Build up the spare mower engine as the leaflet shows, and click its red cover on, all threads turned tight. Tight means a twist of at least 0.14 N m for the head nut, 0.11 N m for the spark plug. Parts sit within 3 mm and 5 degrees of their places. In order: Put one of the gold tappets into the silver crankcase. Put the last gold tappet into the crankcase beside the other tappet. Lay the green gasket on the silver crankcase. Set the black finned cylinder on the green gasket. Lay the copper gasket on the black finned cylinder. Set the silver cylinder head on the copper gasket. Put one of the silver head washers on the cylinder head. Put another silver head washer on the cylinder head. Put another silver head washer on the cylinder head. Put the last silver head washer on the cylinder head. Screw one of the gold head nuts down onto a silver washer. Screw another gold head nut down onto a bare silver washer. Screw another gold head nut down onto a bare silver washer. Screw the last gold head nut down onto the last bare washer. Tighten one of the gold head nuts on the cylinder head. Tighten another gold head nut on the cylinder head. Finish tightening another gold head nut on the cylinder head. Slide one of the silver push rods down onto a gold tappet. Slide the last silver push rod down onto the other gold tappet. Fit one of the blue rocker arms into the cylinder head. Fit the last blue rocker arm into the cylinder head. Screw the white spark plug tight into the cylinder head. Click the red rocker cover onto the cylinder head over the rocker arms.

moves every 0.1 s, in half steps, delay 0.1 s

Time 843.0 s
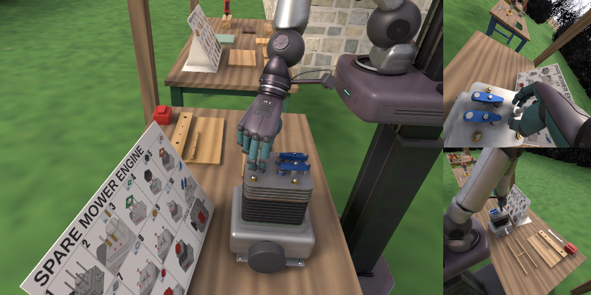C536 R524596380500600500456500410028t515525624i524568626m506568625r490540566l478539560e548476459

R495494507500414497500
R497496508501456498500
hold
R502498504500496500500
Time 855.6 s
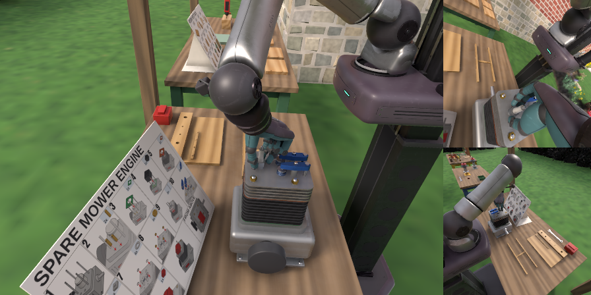C536 R524596380500600501572499570021t516528624i524563625m506565625r490543556l478542551e529502431

R500498503i499501500r500497504l501498504
R500498503500474500500r500498504l500499504
R502498501500432500500i500499500r500499504l501499504
R503500502500390500500r500501503l500501503
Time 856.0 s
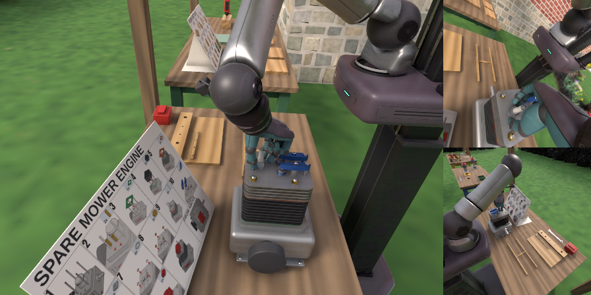C536 R523596380500600501569499572028t515525624i523568625m506569626r490540562l478539556e529502431

R504498501500366500500r500500502l501500502
R502498501500356500500r500500502
R502496501500354500500
R502498501500352500500
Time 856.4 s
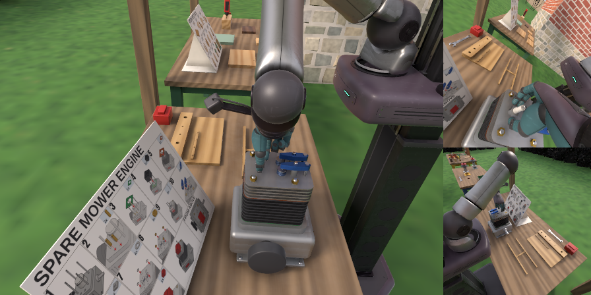C536 R524597380500600500521500598028t515525624i523568625m506569626r490541565l479539559e531499426

R502498501502352501500e519456533
R503498500502352501500
R503498502502354501500
R504498501499354502500
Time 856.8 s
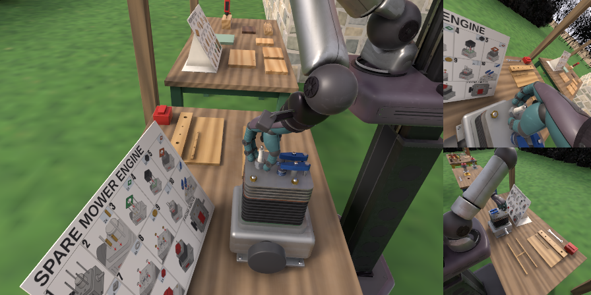C536 R523597380500600500435500576028t515525624i523568625m506569626r490541566l479539560e535492430

R503496502499352502500
R505498503500352500500e526462616
R505498503500352500500
R505498503500352500500
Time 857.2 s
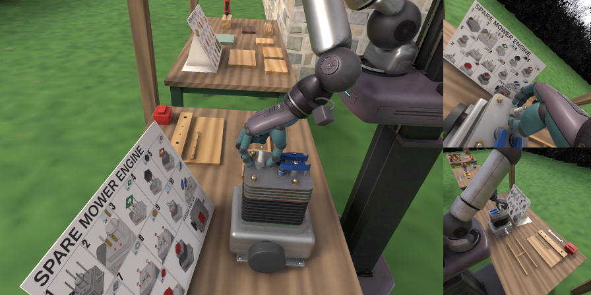C536 R523596380500600500400500505028t515525624i523568625m506569626r490541566l479539560e539484444

R503498502497352500500
R504498505497356500500e542470566
R502498504497364500500
R499496502497370500500
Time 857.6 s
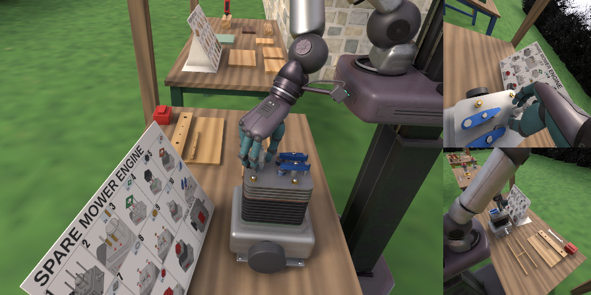C536 R524597380500600501428501430028t515525624i523568625m506569626r490541566l479539560e544480461

R497494500497368500500
R496492502498372499500
R497494508498406499500e496500446
Rt500501500e494504471
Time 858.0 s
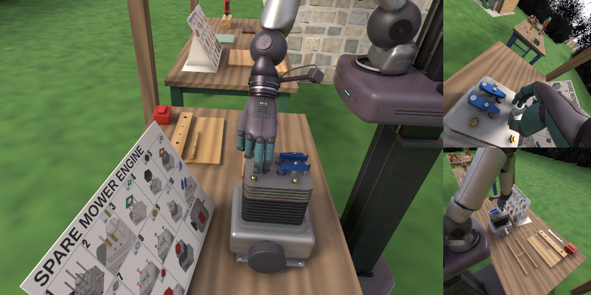C536 R524597379499600500493500400028t515525624i523568625m506569626r490541566l479539560e549474452

hold
hold
R502498501
Rm500498499
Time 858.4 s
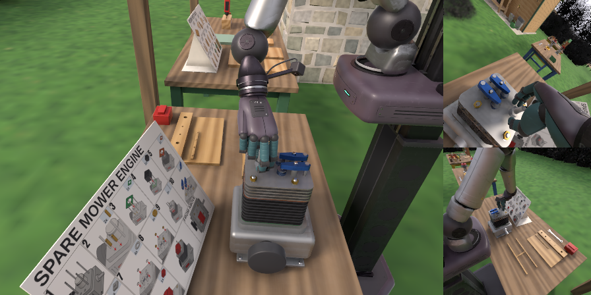C536 R524596380500600499516499401027t515526624i523568625m506569626r490541566l479539560e549474448

Rt500504500i500496500m500494499
Rm500495500
Rt500504500i500496500m500496500
Rt500504500i500496500m500496500
Ri500496500m500495500
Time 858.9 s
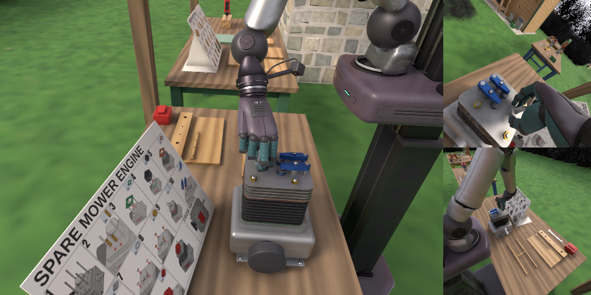C536 R523596380500600499516499401020t515529624i523564625m506564625r490541566l479539560e549474448

Rt500499500i500495500m501500500
Rt500502500i500499500m500499500
Rt501510498i499497499m500496498r500500498l500501499
Rt501518495i499494498m499492497r500500497l500500497
Rt501515496i499494498l501500497
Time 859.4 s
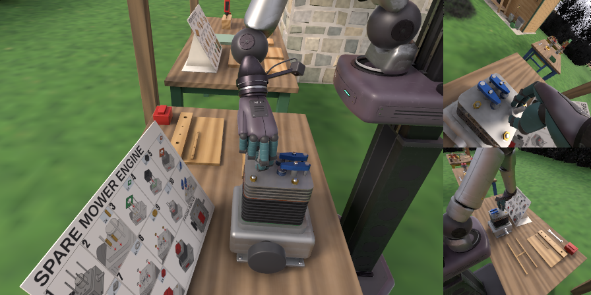C536 R523596380500600499516499401017t515530625i524562626m506562626r490541566l479539560e549474448

R503498500500528500500t501515496i499493498m500492497r500500497l501500497
R501498498500572500500r500500497l501501497
R503500500500610500500
R502500504503626500500t501517494r500500497l500500498e481530589
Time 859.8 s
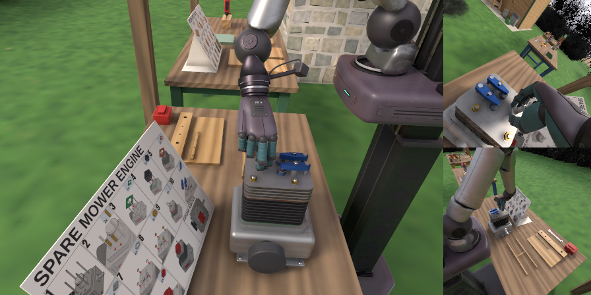C536 R523596380500600499503499400015t515530625i523560625m506561625r490541562l479539556e549474450

R504500505503632500500t502522493i499494498m499493497l500500498e468542573
R502500504500638500500t503523492i499493497m499491496r500501497l500500498
R503498502499644502500t503521493i499491497l500501498
R502498501498648503500m500489496r500501498
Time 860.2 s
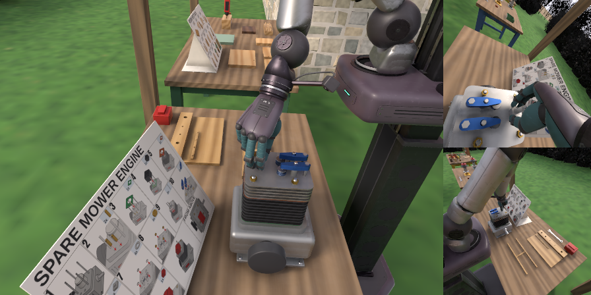C536 R523596380501600501438501422014t515532624i524560625m506561625r490541559l479540553e546478460

R502498501499648502500r500501498l500501499
R503498502500648503500
R503498502502648501500
R503498502502650501500e472544387
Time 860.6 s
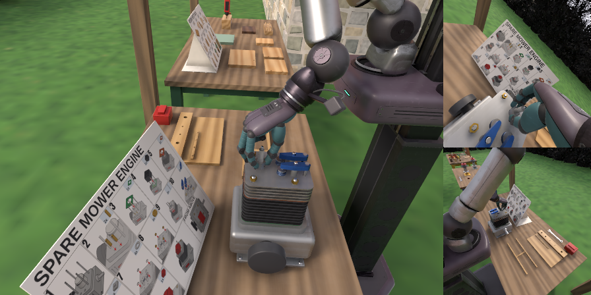C536 R523596380501600499400500491013t515531624i524559625m506561625r490542556l478541552e540482447

R504500501503650500500
R504500501503650500500
R504500501503648500500
R504498501503648500500
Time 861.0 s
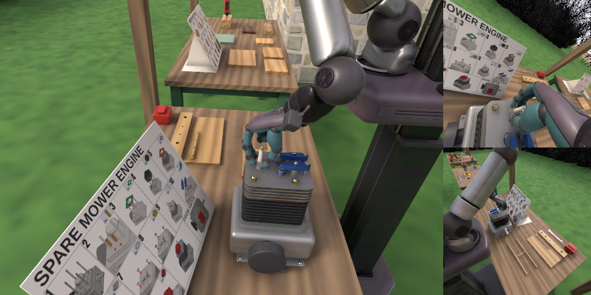C536 R523596380500600499426500567013t516531624i524559625m506561626r490542556l478541551e536489432

R504498501500648500500
R504500501500650500500
R504500501500648500500
R504500501501648498500e467550530
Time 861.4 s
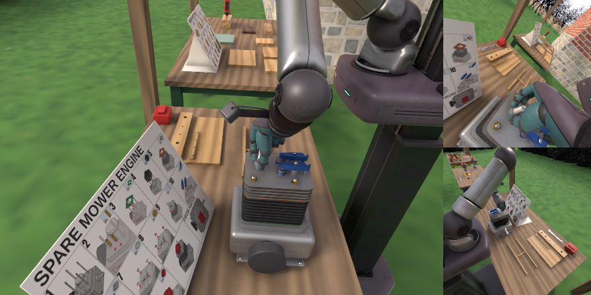C536 R523596380500600500499500600013t516532624i524559625m506561626r490542556l478541551e533497426

R503498500501630498500
R503498500501588498500
R503498500500546500500t500519494i498493498m499490496r499501499l500501499
Rt499514495i498495498m500492496
